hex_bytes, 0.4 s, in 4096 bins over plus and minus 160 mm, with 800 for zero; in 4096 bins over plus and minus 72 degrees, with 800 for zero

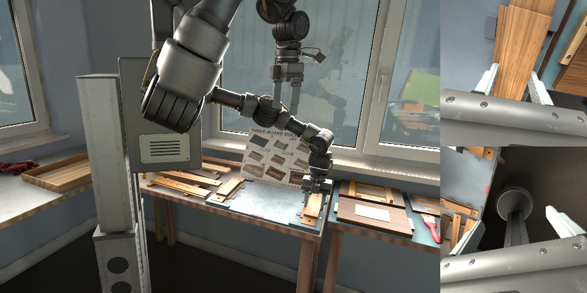R 183 116 746, 0 100 0, 16 0 -99, 110. L 393 562 965, 0 100 1, 89 1 -45, 52. Base. Camera 593, 0 30 95, 100 0 0

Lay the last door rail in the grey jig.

800800800800800800000801800809800800800542800800800
